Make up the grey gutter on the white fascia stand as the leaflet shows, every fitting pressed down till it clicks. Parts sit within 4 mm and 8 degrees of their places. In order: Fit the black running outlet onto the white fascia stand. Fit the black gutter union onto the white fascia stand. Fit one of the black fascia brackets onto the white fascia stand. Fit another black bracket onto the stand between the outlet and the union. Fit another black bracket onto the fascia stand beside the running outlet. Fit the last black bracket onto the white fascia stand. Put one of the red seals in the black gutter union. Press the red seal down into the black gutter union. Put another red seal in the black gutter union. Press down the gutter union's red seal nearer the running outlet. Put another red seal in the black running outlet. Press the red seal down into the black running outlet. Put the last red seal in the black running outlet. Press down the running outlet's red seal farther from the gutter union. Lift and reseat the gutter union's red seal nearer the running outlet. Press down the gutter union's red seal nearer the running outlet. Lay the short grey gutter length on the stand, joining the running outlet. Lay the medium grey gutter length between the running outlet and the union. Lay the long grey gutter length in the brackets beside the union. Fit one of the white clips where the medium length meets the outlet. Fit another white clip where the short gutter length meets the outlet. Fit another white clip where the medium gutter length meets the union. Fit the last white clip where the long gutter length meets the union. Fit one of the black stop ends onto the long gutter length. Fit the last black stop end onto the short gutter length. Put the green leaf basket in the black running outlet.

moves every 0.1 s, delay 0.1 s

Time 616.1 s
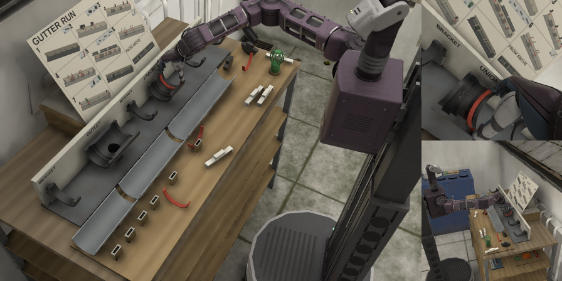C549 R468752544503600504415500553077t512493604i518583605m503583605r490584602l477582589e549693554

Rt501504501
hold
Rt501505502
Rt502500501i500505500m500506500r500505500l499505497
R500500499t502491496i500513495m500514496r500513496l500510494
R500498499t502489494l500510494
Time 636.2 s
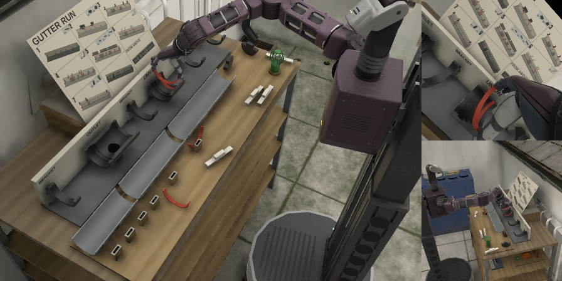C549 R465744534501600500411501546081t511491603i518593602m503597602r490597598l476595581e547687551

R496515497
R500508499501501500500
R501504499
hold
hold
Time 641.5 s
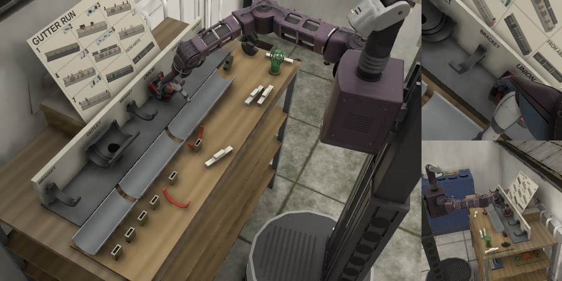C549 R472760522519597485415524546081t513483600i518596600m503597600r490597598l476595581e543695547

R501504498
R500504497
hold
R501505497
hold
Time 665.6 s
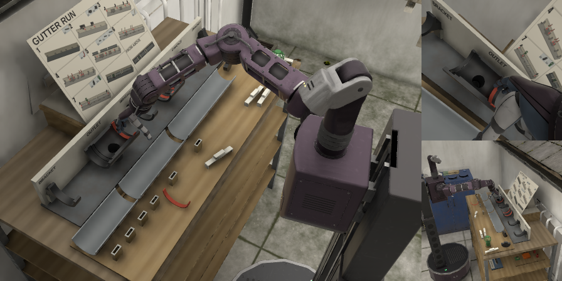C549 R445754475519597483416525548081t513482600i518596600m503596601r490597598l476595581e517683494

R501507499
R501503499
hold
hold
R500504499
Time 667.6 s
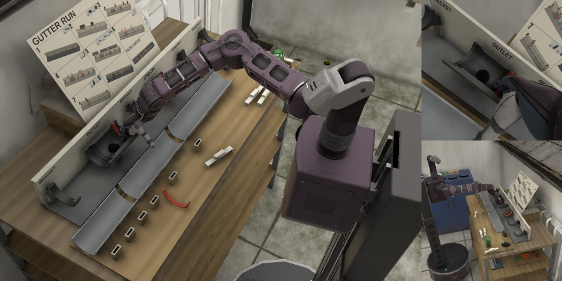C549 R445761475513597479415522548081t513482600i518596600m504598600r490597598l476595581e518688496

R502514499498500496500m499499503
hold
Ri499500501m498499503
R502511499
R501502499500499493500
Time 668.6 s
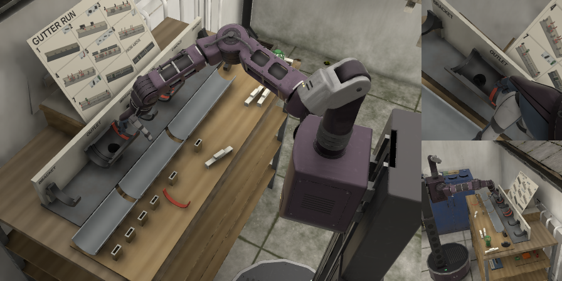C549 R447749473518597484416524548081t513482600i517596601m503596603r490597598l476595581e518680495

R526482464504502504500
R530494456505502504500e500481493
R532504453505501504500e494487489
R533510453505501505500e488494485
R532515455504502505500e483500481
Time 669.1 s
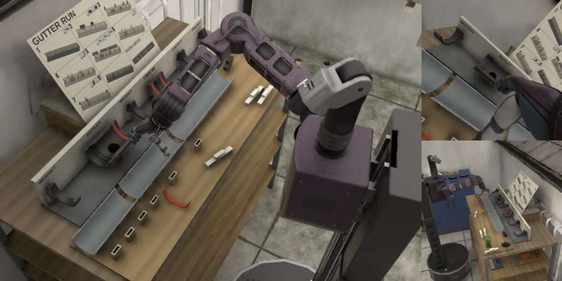C549 R460746453510599491416514552081t513482600i517596601m503596601r490597598l476595581e519672492

R531518456504502505500e477498471
R530521457504502504500e473492458
R528522460504502504500e472495451
R521520470503502503500e478505462
R514516481502501502500e485511476
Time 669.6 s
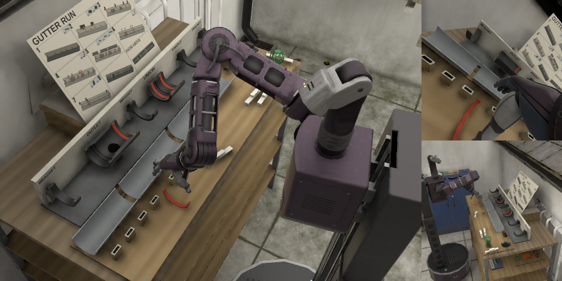C549 R475756432501600499417501555081t513482600i517596601m503596601r490597598l476595581e506671474

R508510490
hold
hold
hold
hold
hold
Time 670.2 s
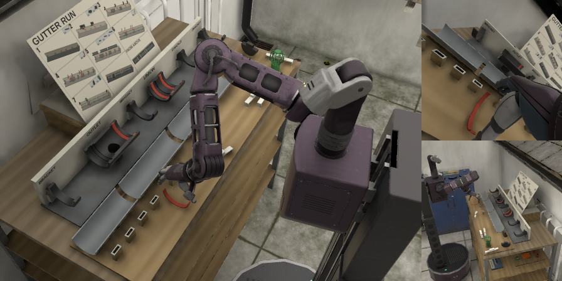C549 R478760428500600500417500556081t513482600i517596601m503596601r490597598l476595581e502674467

R499501500
hold
hold
hold
R500507500
R500515500
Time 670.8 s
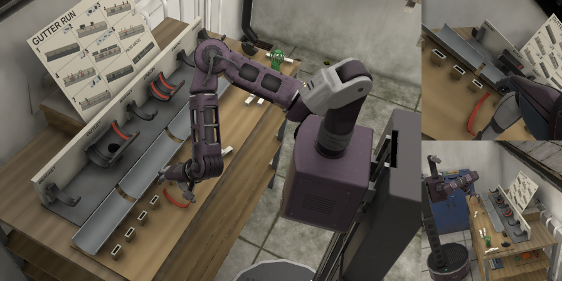C549 R478760429500600500417500556081t513482600i517596601m503596601r490597598l476595581e502674468

R500517500
R500515500
R501509499
hold
hold
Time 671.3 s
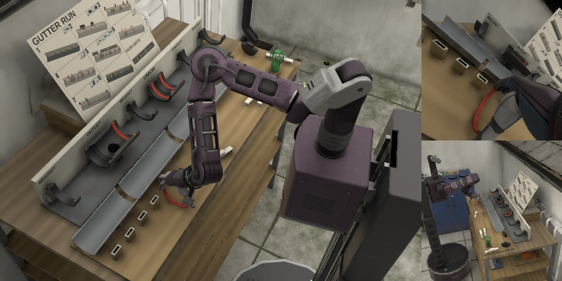C549 R477767429500600500417500556081t513482600i517596601m503596601r490597598l476595581e500680467

R500500499
hold
Rt498505502i501497501
Rt498510504
Rt499507503i501498501
Ri500498501
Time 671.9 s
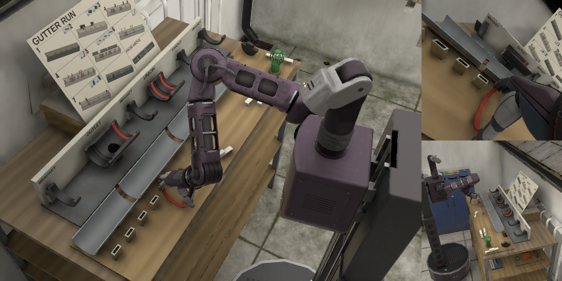C549 R477768429500600500417500556081t511488602i518594602m503596601r490597598l476595581e500680467

hold
Rt499498499
Rt499496498i500498501
hold
Rt500499500
Rt500504501
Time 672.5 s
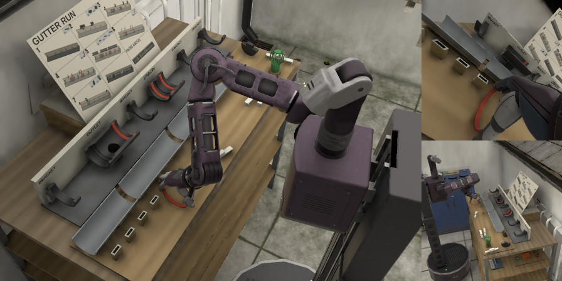C549 R477768429500600500417500556081t511486601i518592603m503596601r490597598l476595581e500680467

Rt501505502
Rt501506502
Rt501507502
R501493499t501506502i500498501
R500480499t501504501e505482501
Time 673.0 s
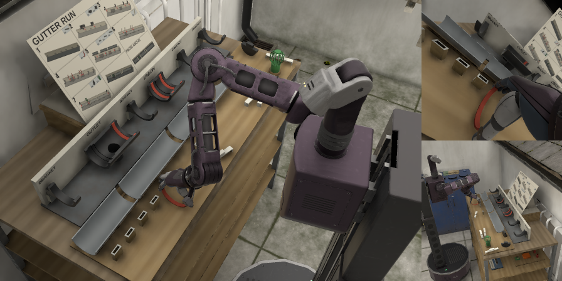C549 R477767429500600500417500556081t511490603i518593602m503596601r490597598l476595581e500680467

R496467501e510471504
R491459504t500502501e515467509
R483456509e518469512
R476459513e519469510
R468464516e517475508
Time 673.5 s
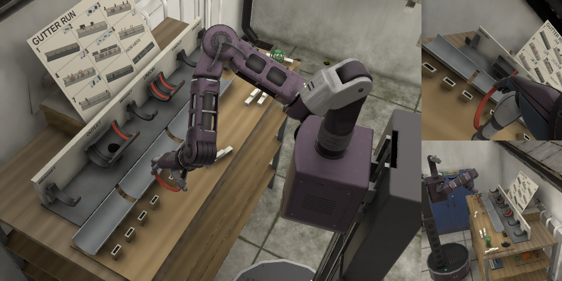C549 R470746433500600500417500556081t512489603i518593602m503596601r490597598l476595581e508663472

R463471518e512486508
R459478521e507496508
R458485522e501504506
R456492523e496510504
R456498523501499501500
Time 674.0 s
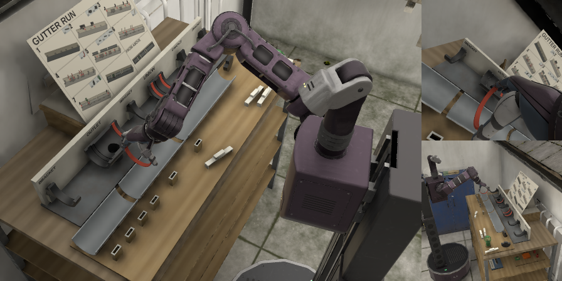C549 R451736443501600500417501556081t512489603i518593602m503596601r490597598l476595581e512660475

R456505523501499501500
R457511522
R460518520
R464524518e484543496
R471527514e488546498
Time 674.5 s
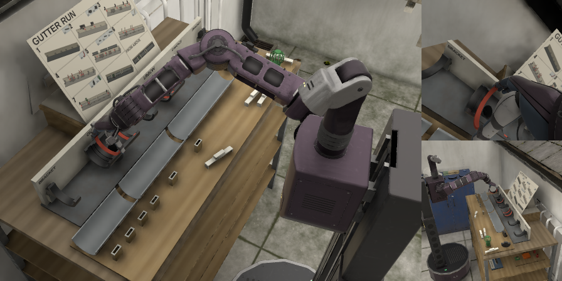C549 R426742457501600500416501555081t512489603i518593602m503596601r490597598l476595581e504677474

R482525510e491534496
R491518504
R497510499
R500505498
R501503499
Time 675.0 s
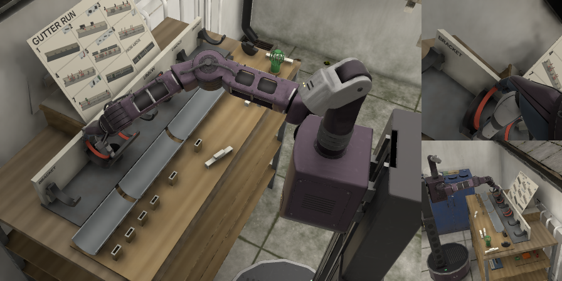C549 R420750460500600500416500555081t512489603i518593602m503596601r490597598l476595581e501687472

hold
hold
hold
R502501498499500499500
R503502498
R502502499
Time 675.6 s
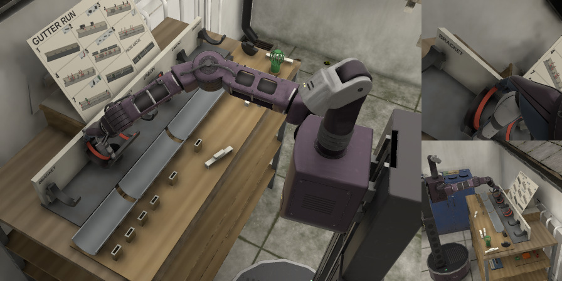C549 R421752460501600499416501555081t512489603i518593602m503596601r490597598l476595581e501688472

R501501499500500499500
R501503499
R501504498
R501503498
R501502499
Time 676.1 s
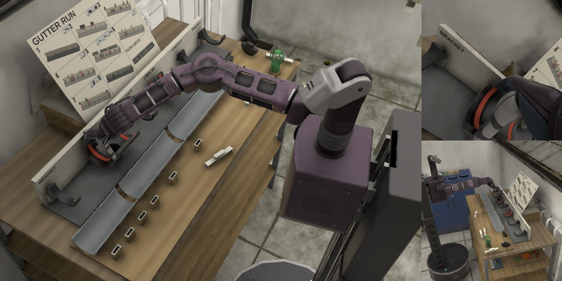C549 R421753460502600499417502555081t512489603i518593602m503596601r490597598l476595581e501689472

R501502499
hold
hold
R500501499t500503501i500497501
R500502499t500501500i500499500
R501501499t500499499i500501499m500501499r500501499l500501499
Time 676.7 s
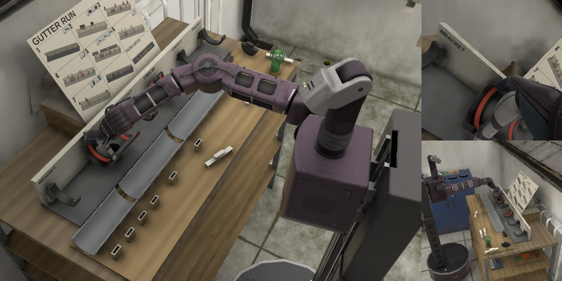C549 R421754460501600499417502555081t512489603i518594602m503596601r490597598l476595581e501689472

R501500499t500497498i500503498m500504498r500504498l500503497
R501499499t500497498i500503498m500504497r500502499
R500496498m500501500r500498501
R498486494499497499500m500499501
R498478489497494497500i500501500m500499502
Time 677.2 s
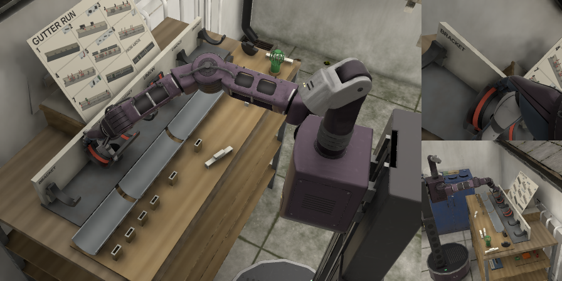C549 R421753459502600499416502555081t512486601i518597600m503598600r490598598l477595580e501689472

R508483486494495494500m500498501
R518493486493498492500t500498499
R522505487492500491500t501497499i499499500r500501500l499501499
R522515488492500491500
R515518491494500493500i500499500l499500500
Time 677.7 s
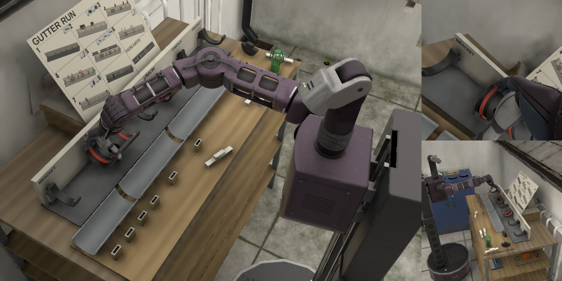C549 R427749453513599489415517549081t512484600i518598600m503596601r490596598l477595580e502687474

R508517495497500495500i500499500e498507498
R503512497m500501500
R501507498
hold
hold
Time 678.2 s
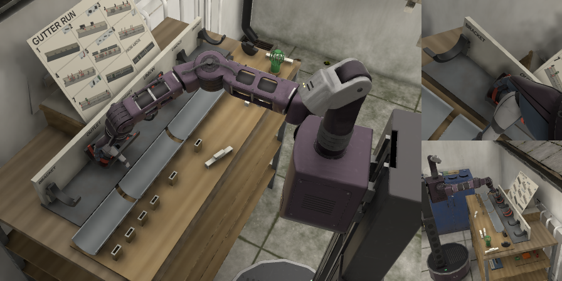C549 R431756451520596483416526548081t513483600i518596600m503597601r490597598l477594582e502690475

hold
R500504498
R500508498
R501510498
R502509499
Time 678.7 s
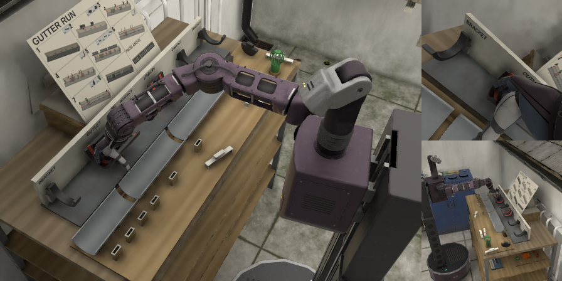C549 R431759450520596483416526548081t513483600i518596600m503597601r490597598l477594582e502691474

R502508500
hold
hold
Rm500500502
hold
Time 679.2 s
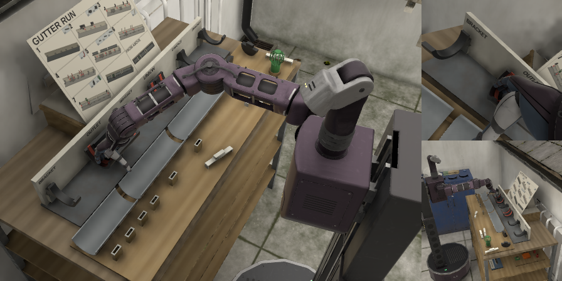C549 R431759451518597485416524548081t513483600i518596600m503596600r490597598l477594582e502692474

R502506499
hold
R502508500
R502510500
R502512499
R502513499m499500502
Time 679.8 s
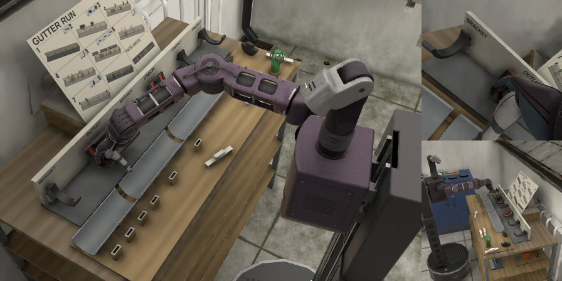C549 R431760451518597485415523548081t513483600i518596600m504597601r490597598l477594582e502693475

R503514499
R503516499
R503516499m499499503
hold
R502515500
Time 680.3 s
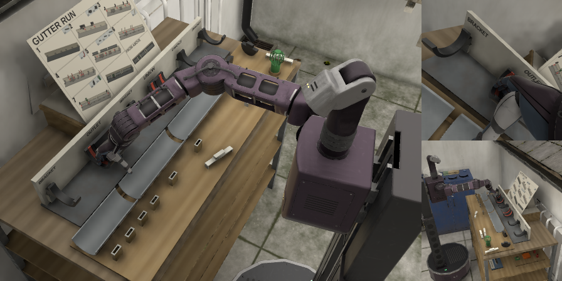C549 R431761450516598486415521548081t513483600i518596600m503598600r490597598l476594582e502693475

Rm499498504
Rm499498504
R501507501m499497504
R500495501l500501499
R499484502
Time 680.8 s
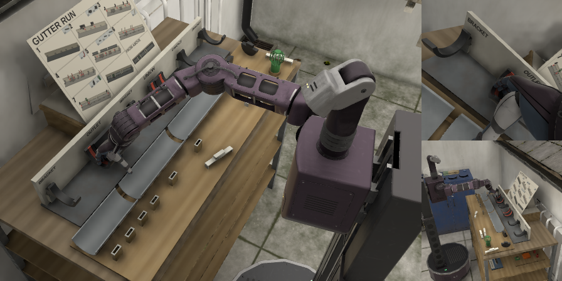C549 R431761451517598486415521548081t513482600i518596600m504598602r490597598l476594581e502693475

R500475501m500498501
R505468507m501501498e505481507
R509467516e511479515
R510472520m500502498e512483517
R508480519
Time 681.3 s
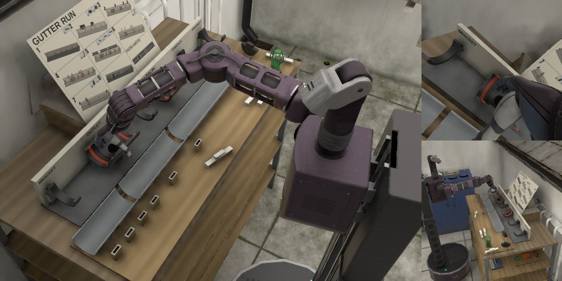C549 R433747456520597484416525548081t513482600i518596600m503596602r490597598l477593582e505685479

R505488512
hold
R501498499
hold
Rl499502498
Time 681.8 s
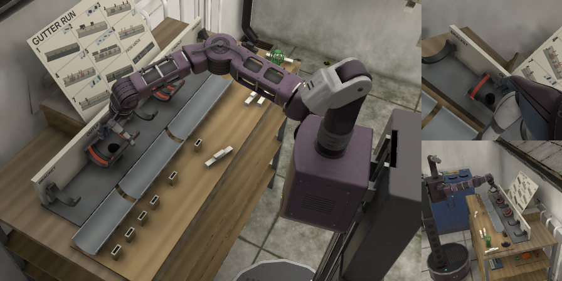C549 R435743460520596483416526548081t513482600i518596600m503597602r490597598l477593582e508682483

Ri499500501m500497500
Rt500502501i498498502m500483499r499488503l499500500
Rt500504503i496495503m501454489r500458497l501478508
Rt500506503i496493503m502447470r501441475l504450499
Rt500506503m502461466r502454459l506443475
Rr502478464l504464463
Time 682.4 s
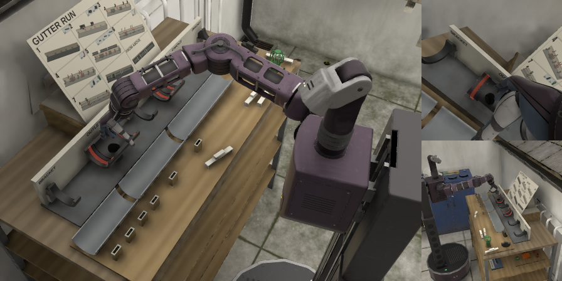C549 R435743460520596483416526548074t513485602i514592603m504553591r490555594l478568590e508682483

Rr501495482
Rm500498494l500500486
Rt500502500i500496501m500499495r500500496
R504500507501500501500t500511501i500483502
R508501519501500502500t500514501i500483501
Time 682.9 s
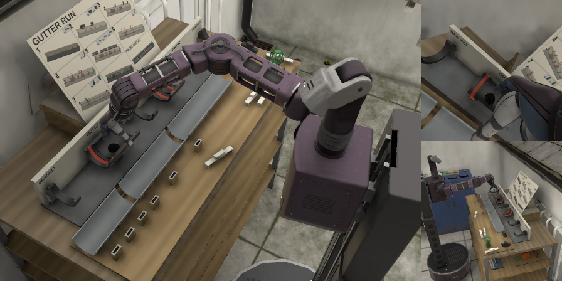C549 R435743460520596483416526548059t513490603i513588604m505536564r492533558l482533551e508682483

R513501533502500503500t500514500i500487500
R517501542503500503500t500508500i500494500r500500499l500500499
R519501545503499504500t500502500i500498500e526498528
R519502546503499504500t500503500e527498526
R519502546504500504500t500502500
